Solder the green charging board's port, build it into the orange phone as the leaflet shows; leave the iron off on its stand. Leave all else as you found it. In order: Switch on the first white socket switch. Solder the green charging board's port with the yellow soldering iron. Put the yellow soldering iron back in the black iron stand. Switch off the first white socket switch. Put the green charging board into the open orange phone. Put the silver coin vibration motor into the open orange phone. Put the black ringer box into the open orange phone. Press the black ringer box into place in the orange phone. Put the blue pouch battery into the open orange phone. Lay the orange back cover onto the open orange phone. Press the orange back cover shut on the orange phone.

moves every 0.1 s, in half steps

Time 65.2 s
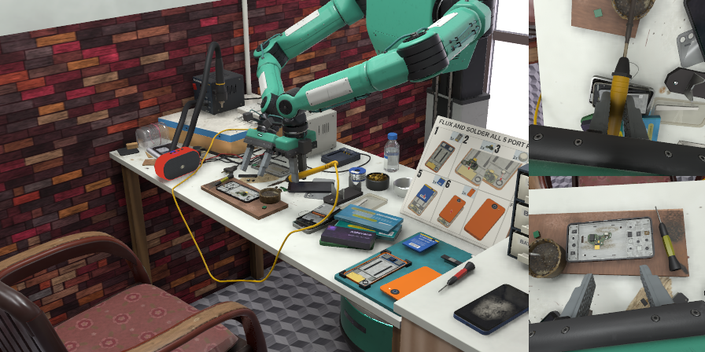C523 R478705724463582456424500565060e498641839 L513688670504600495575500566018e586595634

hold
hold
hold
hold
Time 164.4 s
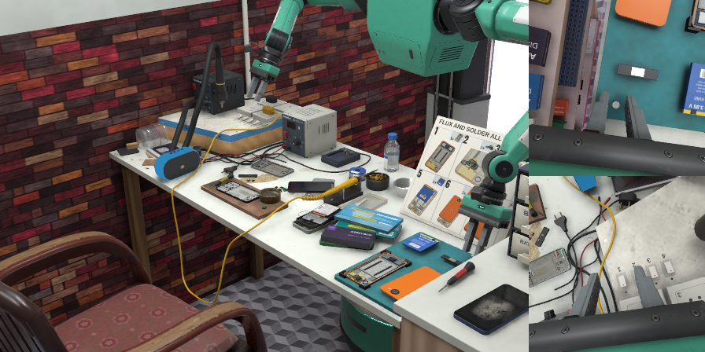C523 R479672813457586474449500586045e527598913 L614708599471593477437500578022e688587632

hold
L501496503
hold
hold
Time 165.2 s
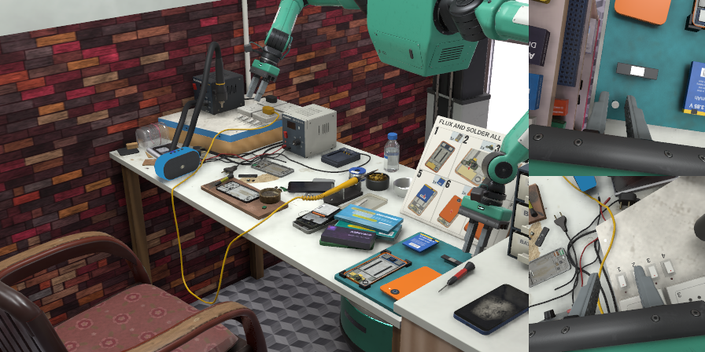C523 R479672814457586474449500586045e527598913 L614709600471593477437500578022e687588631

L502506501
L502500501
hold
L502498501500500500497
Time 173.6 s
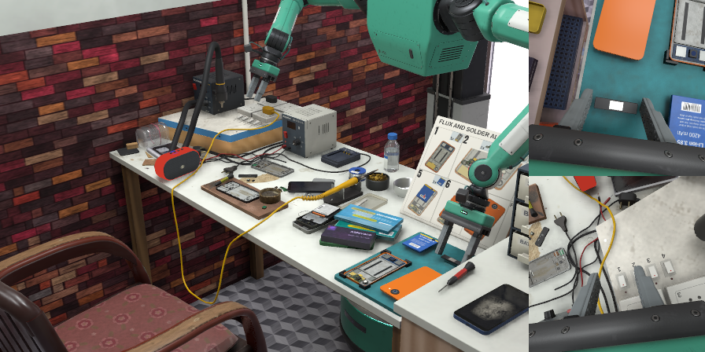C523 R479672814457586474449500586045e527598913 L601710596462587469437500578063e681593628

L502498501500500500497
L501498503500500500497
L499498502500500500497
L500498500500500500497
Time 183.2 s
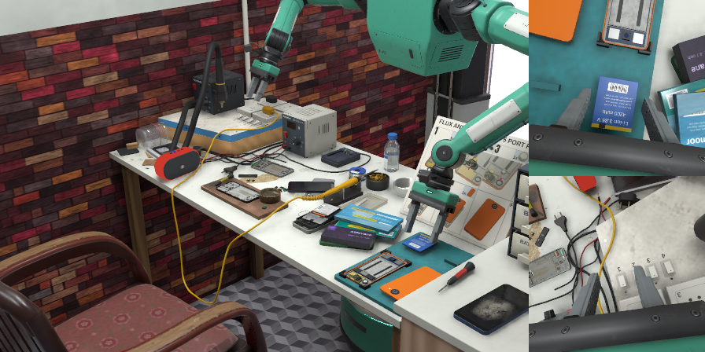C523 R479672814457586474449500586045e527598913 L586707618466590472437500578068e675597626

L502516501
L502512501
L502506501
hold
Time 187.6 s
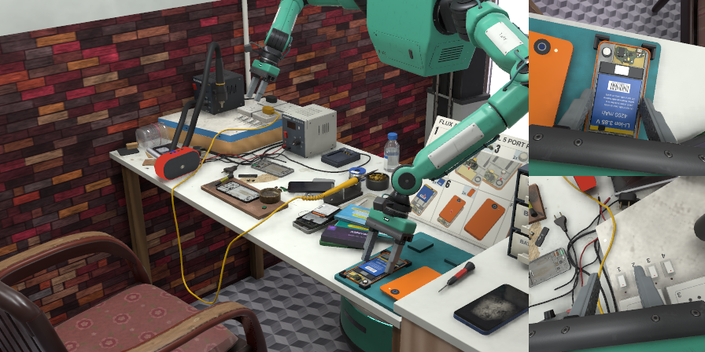C523 R479673814457586474449500586045e527598913 L556711593466590472437500578064e649608621

hold
hold
L502498501500500500495
hold
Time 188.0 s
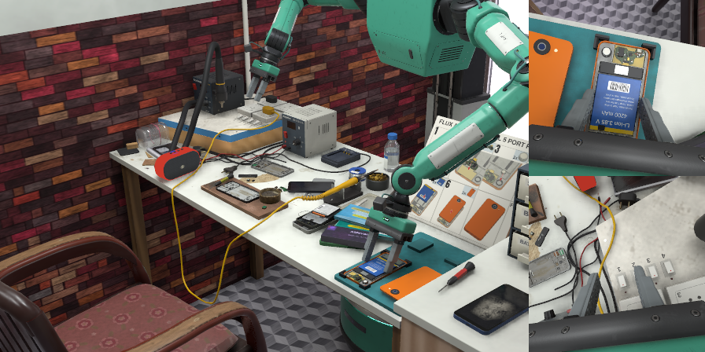C523 R479672814457586474449500586045e527598913 L556711593466590472437500578059e649608621

L502498501500500500495
hold
hold
hold
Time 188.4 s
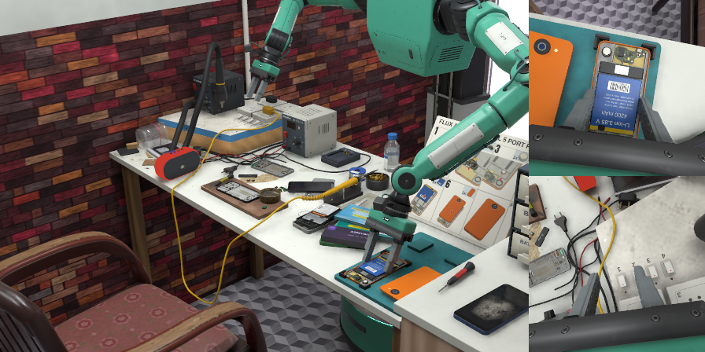C523 R479672814457586474449500586045e527598913 L556711593466590472437500578057e649608621

L502498501500500500495
L503498502
hold
hold
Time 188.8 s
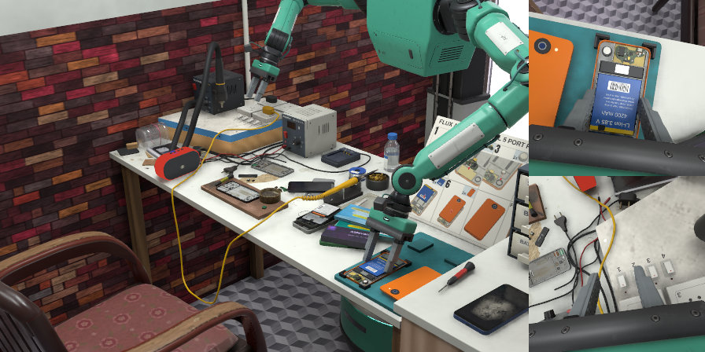C523 R479672814457586474449500586045e527598913 L556711594466590472437500578057e649608621

hold
hold
hold
hold
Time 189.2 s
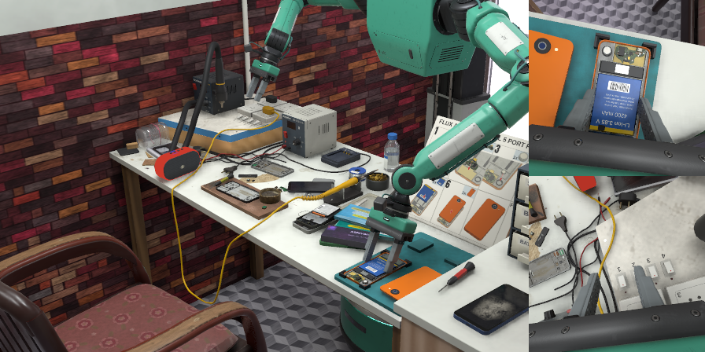C523 R479672814457586474449500586045e527598913 L556711594466590472437500578057e649608621

L501498503500500500510
L501498503500500500507
hold
hold
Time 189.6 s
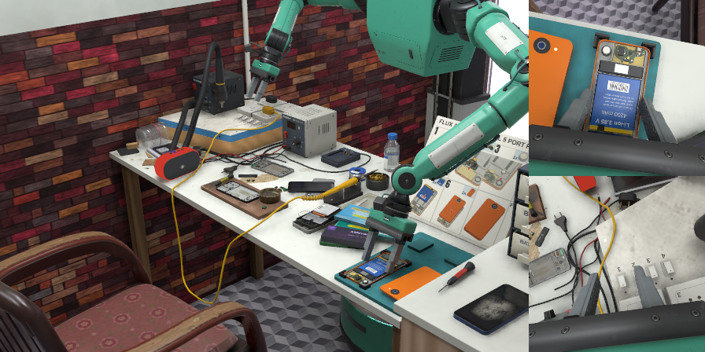C523 R479672814457586474449500586045e527598913 L556711594466590472437500578064e649608621

hold
hold
L502486501
L504474498500500500506
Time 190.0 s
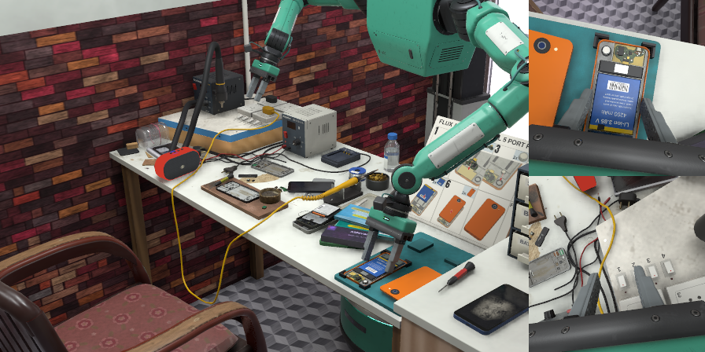C523 R479673814457586474449500586045e527598913 L556710594466590472437500578064e650607621

L515468479503502495500
L528472461509504489509
L539484442512506484500
L548496431514508480509
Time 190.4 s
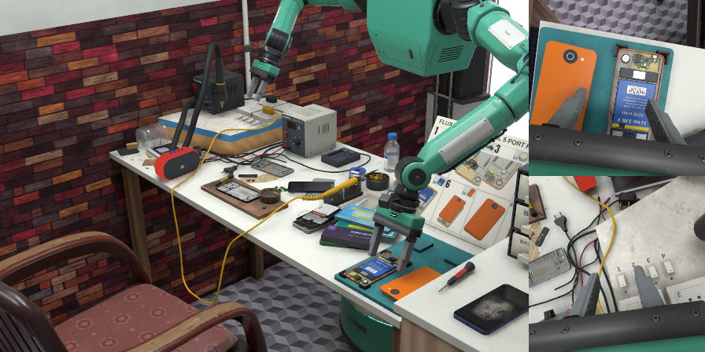C523 R479672814457586474449500586045e527598913 L561705585473594478439501579079e652604621

L548500431514506480500
L544502438513506482500
L529508459509504489500
L513512482503502495500
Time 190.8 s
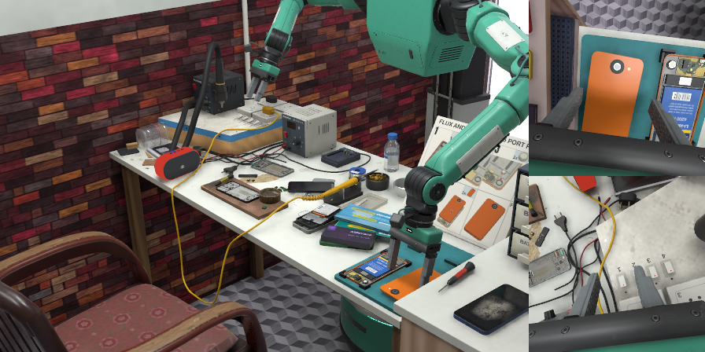C523 R479672813457586474449500586045e527598913 L570706572484598489442500582088e648606621

L506508494
hold
L502498504500500500500
hold
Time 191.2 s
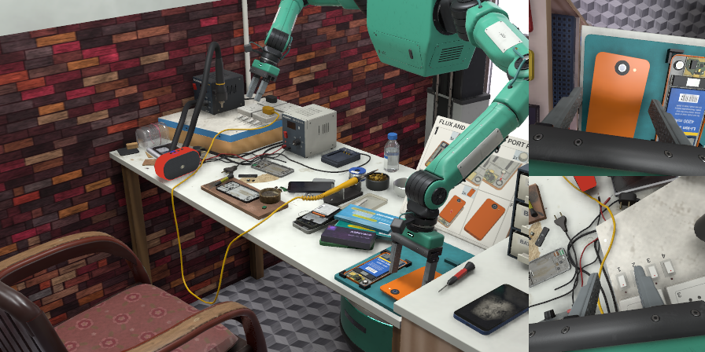C523 R479672814457586474449500586045e527598913 L571708571485598489443500582088e647607621

L502500501
L502506501
L502512504
L502512504
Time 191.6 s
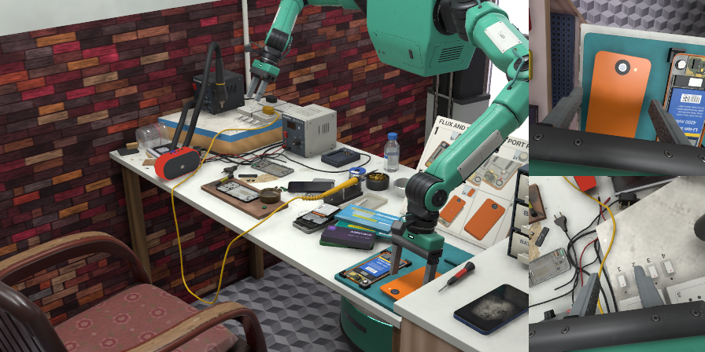C523 R479672814457586474449500586045e527598913 L571709572485598489443500582088e646607621

L502510501
hold
L502500501
hold
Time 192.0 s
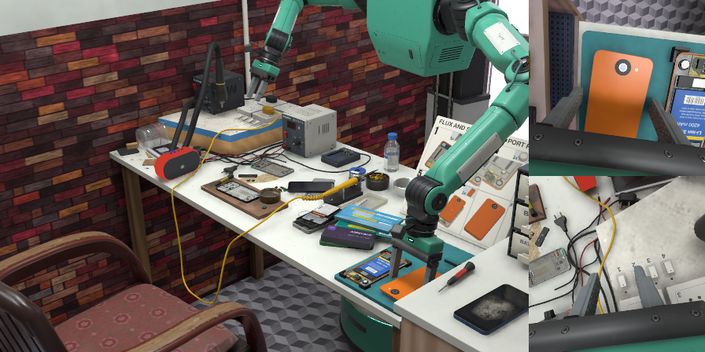C523 R479672813457586474449500586045e527598913 L571711572485598489443500582088e646608621

L502498501500500500494
hold
hold
L501498503500500500494
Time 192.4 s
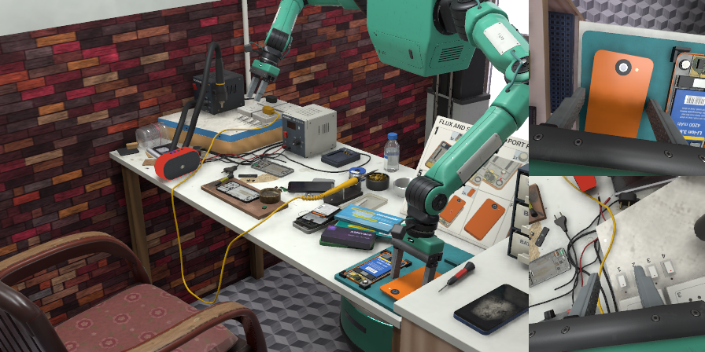C523 R479672813457586474449500586045e527598913 L571711572485598489443500582082e646608621

Le491494499
L502496501500500500494
hold
L501500503500500500494
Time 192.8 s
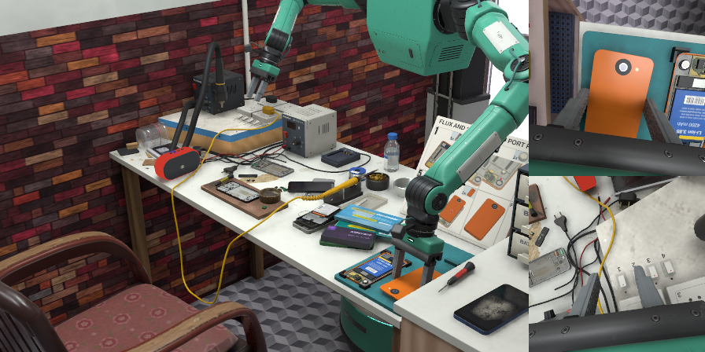C523 R479673814457586474449500586045e527598913 L571711571485598489443500582073e645607621

L501498503
hold
hold
hold
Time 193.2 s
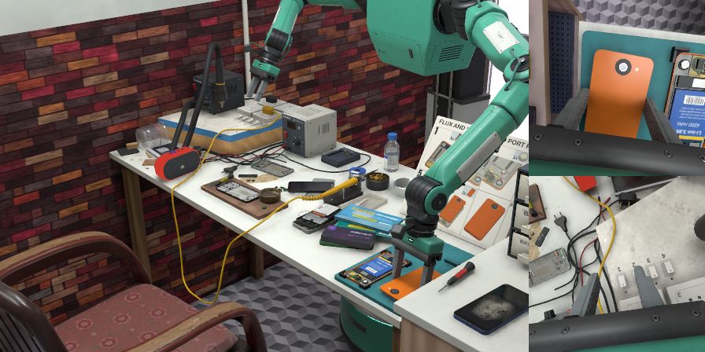C523 R479672814457586474449500586045e527598913 L571711572485598489443500582073e645607621

L501484503
L500472504500504500500
L496474507500518500500
L491480511499530502500
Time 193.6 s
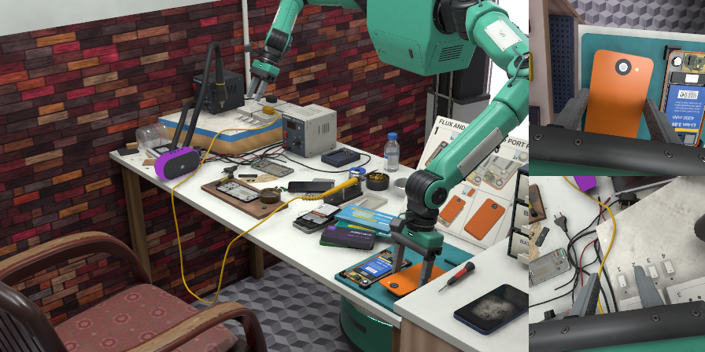C523 R479672814457586474449500586045e527598913 L570707572484598490448500585073e647606621

L487482513500536500500
L489484515500536500500
L489488515500536500500
L492490514502536501500
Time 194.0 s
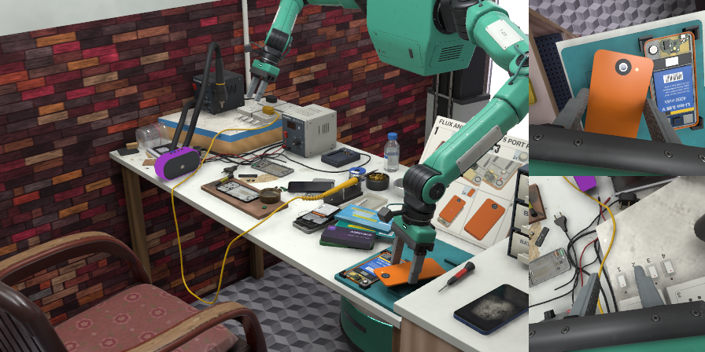C523 R479672814457586474449500586045e527598913 L568704575482598495473501596073e647605621

L491492516502536501500
L491494516500536500500
L491494516500536500500
L492494514500536500500
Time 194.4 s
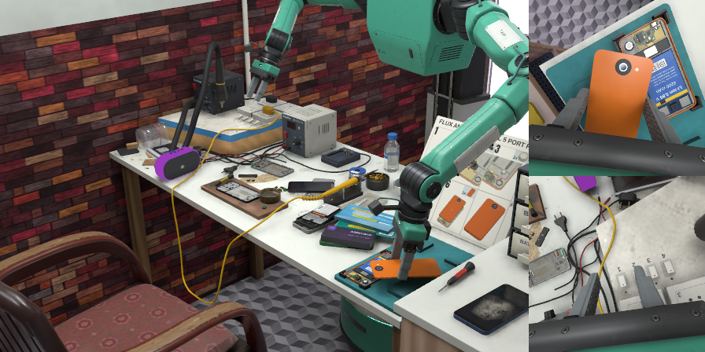C523 R479672813457586474449500586045e527598913 L565703578481598500501500600073e646606621

L492496514500536500500
L494496515500536500500
L494496515500534500500
L494496515499534502500
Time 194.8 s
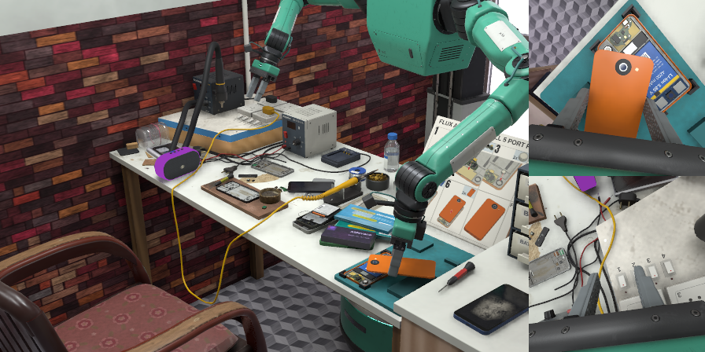C523 R479672813457586474449500586045e527598913 L563703581482598505529500596073e645607621

L494496515502536501500
L495498516502536501500
L494498515500536500500
L496498514500536500500
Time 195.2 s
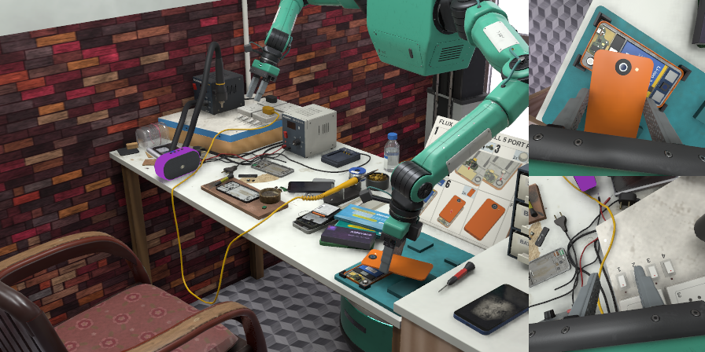C523 R479672814457586474449500586045e527598913 L562703584484598510554500584073e643608621

L495498513500536500500
L496498514500536500500e482500499
L495496513500536500500
L495496513500536500500
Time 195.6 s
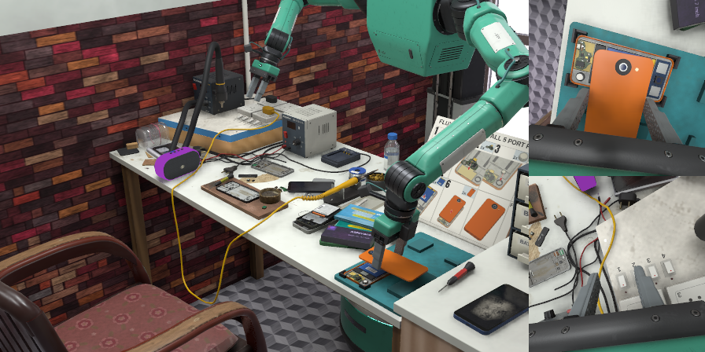C523 R479673814457586474449500586045e527598913 L561703587488598514575500566073e640608621

L496498514500536500500
L497498512500536500500
L498498511500536500500
L497498510500536500500
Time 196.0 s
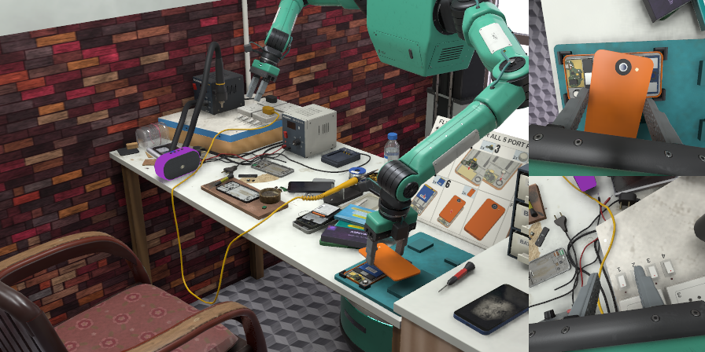C523 R479672814457586474449500586045e527598913 L560703589492598517591500542073e637609621

L496498511500534500500
L496498511500534500500
L498498511500536500500
L498498511500536500500
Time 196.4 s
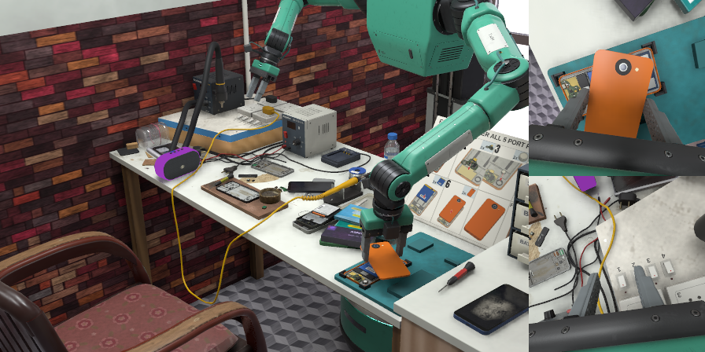C523 R479672814457586474449500586045e527598913 L558703591497598519599500516073e635610621

L496498511500536500500
L497498510500536500500
L498500508500536500500
L498500508500536500500
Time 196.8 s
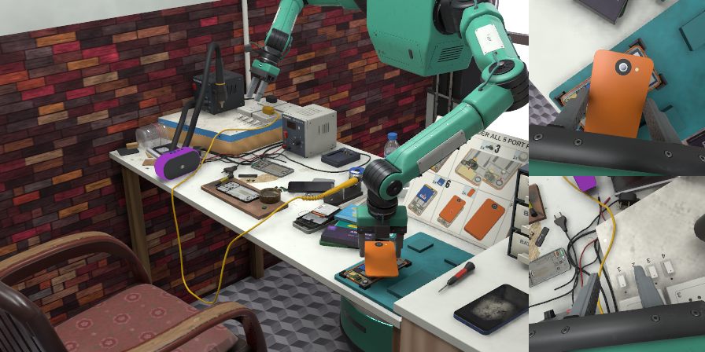C523 R479673814457586474449500586045e527598913 L557703593503598519599500487073e632610622

L497500510500536500500
L498500508500536500500
L498500508500536500500e478498501
L498502508500536500500
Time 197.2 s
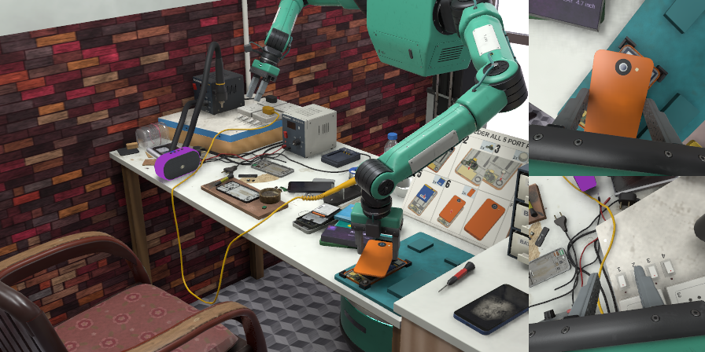C523 R479672814457586474449500586045e527598913 L557704595508598517592500460073e629610622

L496504507500536500500
L496508507500536500500
L497508505500534500500
L499510506500534500500
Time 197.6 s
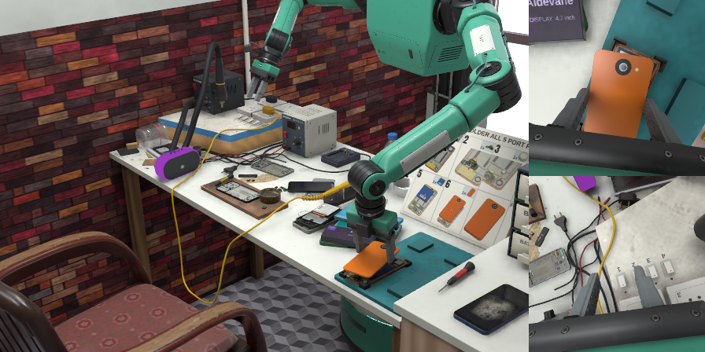C523 R479673814457586474449500586045e527598913 L555705596513598515577500437073e625611622

L498510508499532502500
L497508505499528502500
L499502502500516500500
hold
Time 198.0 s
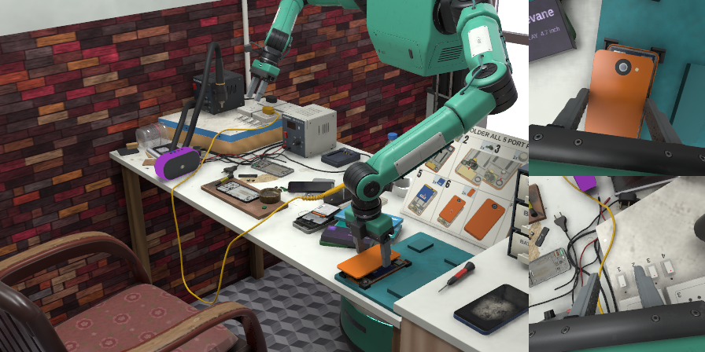C523 R479672814457586474449500586045e527598913 L555708597515598512563500423073e624612623

L502498501
hold
hold
L512502500
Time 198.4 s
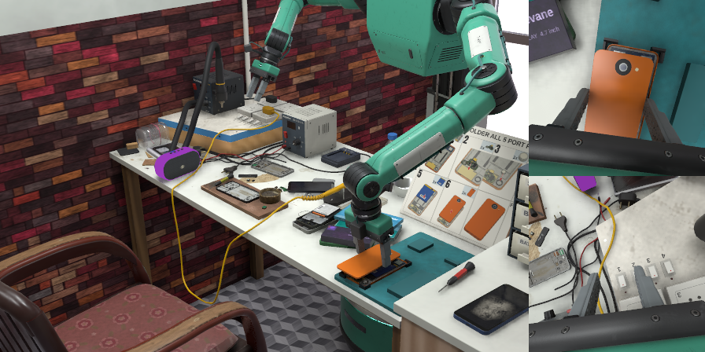C523 R479672814457586474449500586045e527598913 L555708597515598512563500423073e624612623

L519506499499500502500
L520508498500500504500
L517510498
L512510500499500502500
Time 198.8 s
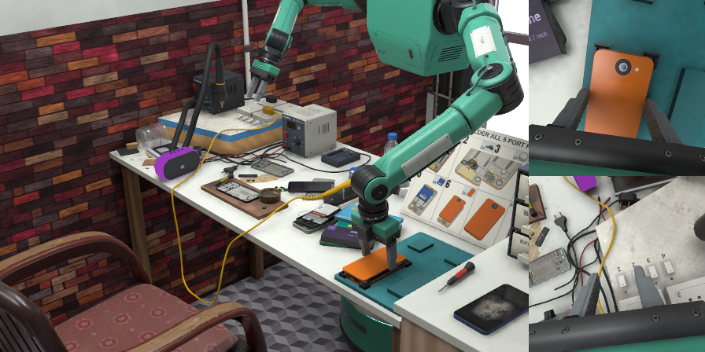C523 R479672814457586474449500586045e527598913 L558710596513598512563501423073e627612622

L504508500
L502504501
hold
hold
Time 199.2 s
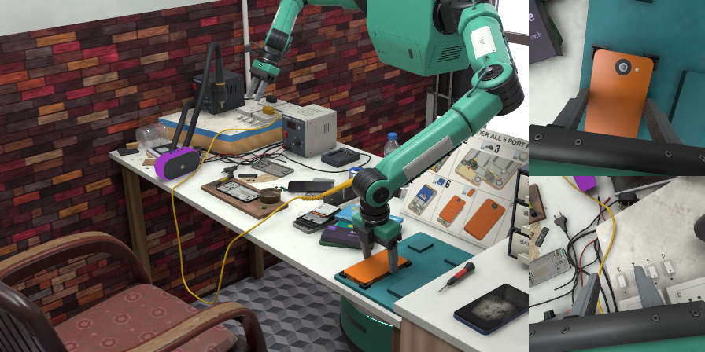C523 R478673814457586474449500586045e527598913 L559711596513599511563501423073e627613623

L500500500
L500504500
hold
hold
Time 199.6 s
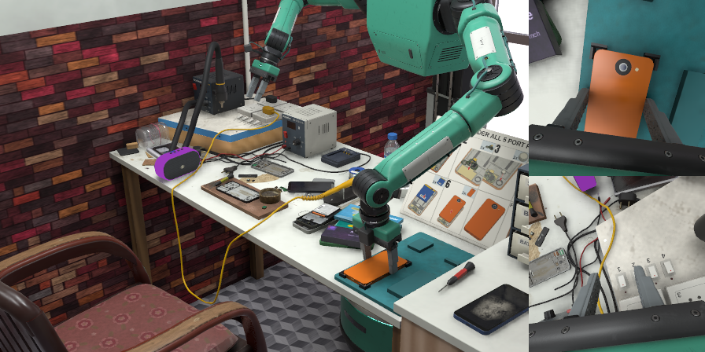C523 R479672814457586474449500586045e527598913 L559712596513599511563500423073e627613623

hold
L502500501500500500510
L502500501500500500508
hold
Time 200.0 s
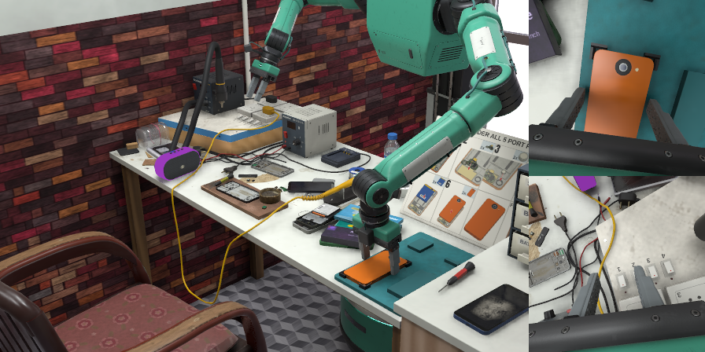C523 R479673814457586474449500586045e527598913 L559712596513599511563500423081e627614623

hold
hold
hold
L502488501
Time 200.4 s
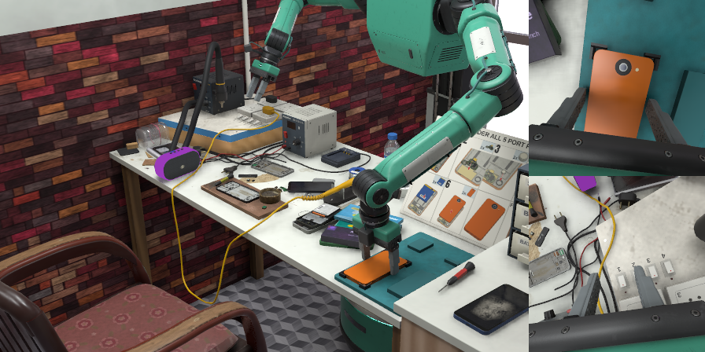C523 R479672814457586474449500586045e527598913 L559712596513599511563500423081e627614623

L502482501500500500483
L500486500
L500494500500500500470
L498496499
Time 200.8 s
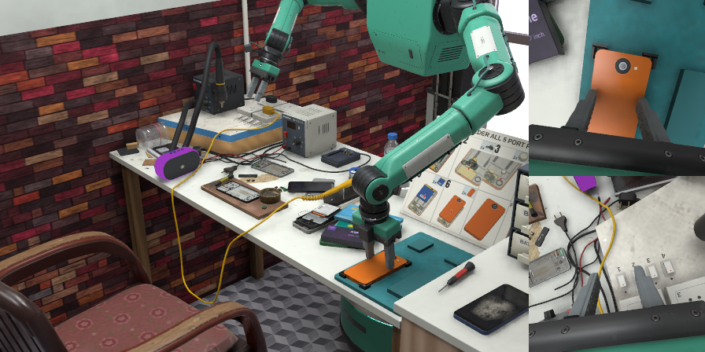C523 R479672814457586474449500586045e527598913 L558710596513599511563500423043e627612622

L498498499500500500478
hold
L501500498500500500478
L499498497
